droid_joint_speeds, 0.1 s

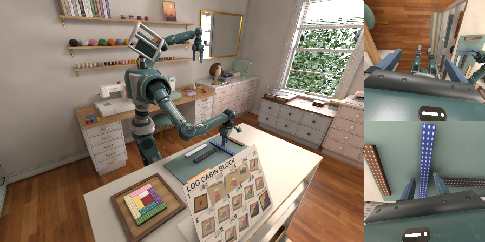R joints 21 48 -12 88 -130 101 65, 438 -436 918, -1 0 -100, -85 -53 1, 46. L joints 141 6 -132 48 -33 104 -151, 513 117 1385, 0 0 -100, 0 -100 0, 110. Torso joints 498. Base. Camera -212 -1173 1555, 37 81 -45, 91 -41 0

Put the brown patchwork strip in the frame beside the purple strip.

[1.03, -0.42, -0.78, -0.99, -0.12, -0.14, 0.47, 0.58, 0.00, -0.01, 0.00, -0.02, 0.00, 0.02, 0.00, 0.00, -0.005, 0.000, 0.000, 0.00]
